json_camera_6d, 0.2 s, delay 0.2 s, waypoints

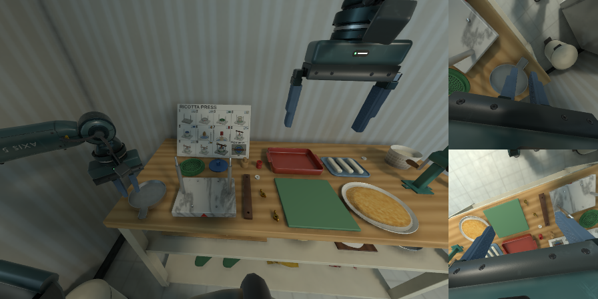R 182 -51 275, 0 82 57, -99 -10 14, 110. L -284 123 454, 1 83 56, -84 31 -45, 22. Base. Head 10 34. Camera 1394, 0 -83 -56
{"right": {"position": [0.182, -0.051, 0.275], "rotation": [-0.167, 0.558, -0.813, -0.986, -0.095, 0.138], "gripper": 0.110}, "left": {"position": [-0.284, 0.123, 0.454], "rotation": [0.549, 0.467, -0.693, -0.836, 0.315, -0.450], "gripper": 0.022}, "base": [0.000, 0.000, 0.000], "head": [0.167, 0.600]}

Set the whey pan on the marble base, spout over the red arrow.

{"right": {"position": [0.182, -0.050, 0.275], "rotation": [-0.167, 0.558, -0.813, -0.986, -0.095, 0.138], "gripper": 0.110}, "left": {"position": [-0.314, 0.141, 0.491], "rotation": [0.646, 0.431, -0.630, -0.763, 0.369, -0.531], "gripper": 0.022}, "base": [0.000, 0.000, 0.000], "head": [0.167, 0.600]}
